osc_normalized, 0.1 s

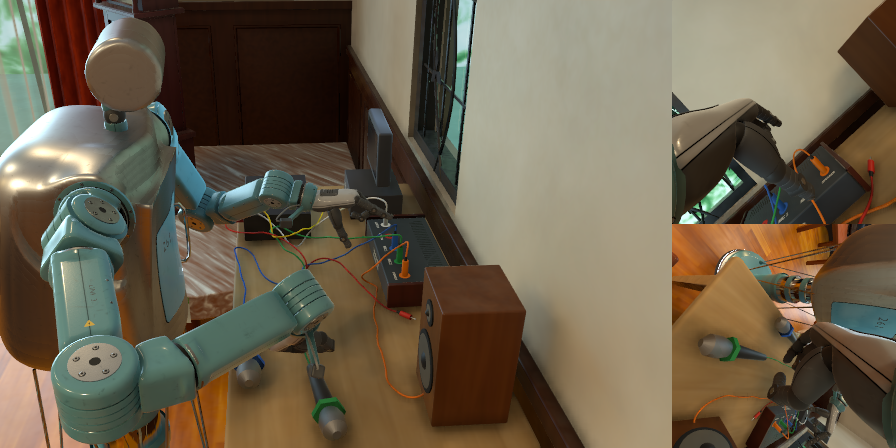R 405 -245 178, 56 47 -68, -82 45 -37, 10, tips 17 29 107, 18 65 107, 7 43 74. L 539 169 181, 64 -9 -77, -76 11 -64, 71, tips 15 12 123, 15 -105 124, 7 -44 75. Base. Camera 373 -1119 862, 7 89 -46, 100 -7 1

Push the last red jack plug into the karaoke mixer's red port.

[0.000, 0.000, 0.000, 0.000, 0.000, 0.000, 0.79, 0.000, 0.000, 0.000, 0.000, 0.000, 0.000, 0.000, 0.000, 0.000, 0.000, 0.000, 0.000, 0.000, 0.000, 0.000, -0.49, 0.000, 0.000, 0.000, 0.000, 0.000, 0.000, 0.000, 0.000, 0.000, 0.002, -0.044, -0.040]
